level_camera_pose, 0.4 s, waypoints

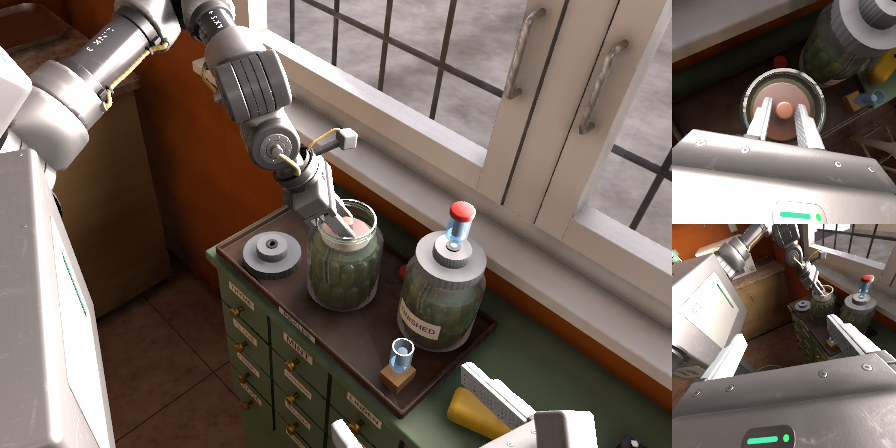R 80 421 237, -43 32 84, 89 0 45, 110. L 45 645 683, 55 83 6, 9 1 -100, 32. Camera 803, 3 69 73, 100 -5 0
R520605309457532584589500545110 L511661421555583506509501400032

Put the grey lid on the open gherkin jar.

L509651421551585507513500401032
